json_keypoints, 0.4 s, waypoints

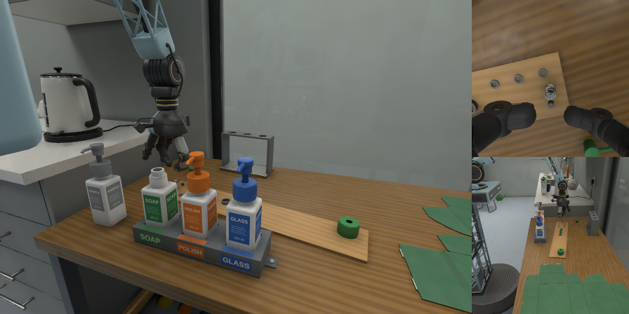R 689 215 80, 0 0 -100, 43 91 0, 28, tips 0 -27 157, 30 125 157, 0 24 160, -30 124 157. Base. Camera 130 -193 339, 89 33 -32, 35 -94 0
{"arm": {"points": [688.4, 215.3, 199.8, 678.6, 193.4, 79.8, 699.1, 237.0, 79.8], "thumb": [0.0, -27.1, 157.4], "index": [30.3, 124.5, 157.1], "middle": [0.0, 24.3, 160.0], "ring": [-30.3, 124.3, 157.2]}, "base": [0.0, 0.0, 0.000]}

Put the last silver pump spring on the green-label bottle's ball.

{"arm": {"points": [691.3, 215.3, 140.5, 681.6, 193.4, 20.5, 702.1, 237.2, 20.5], "thumb": [0.0, -26.9, 157.5], "index": [30.3, 124.9, 157.3], "middle": [0.0, 24.5, 159.9], "ring": [-30.3, 124.4, 157.1]}, "base": [0.2, 0.0, 0.000]}
